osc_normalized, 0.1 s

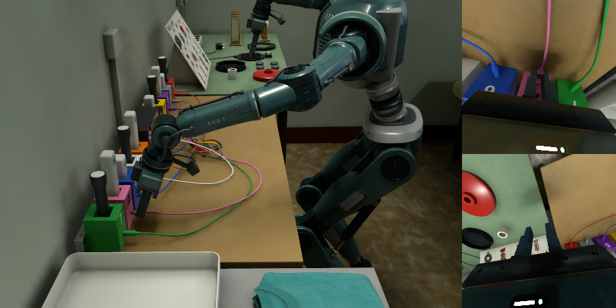R 433 -330 181, 22 3 -98, -15 99 0, 26. L 478 661 38, 33 8 -94, -25 97 -1, 11. Base. Camera 24 1534 638, 24 -87 -43, -97 -25 -2

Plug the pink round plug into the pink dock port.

[0.000, 0.000, 0.000, 0.000, 0.000, 0.000, 0.52, 0.020, 0.005, 0.000, 0.000, 0.000, 0.000, 1.00, 0.000, 0.000, 0.000]
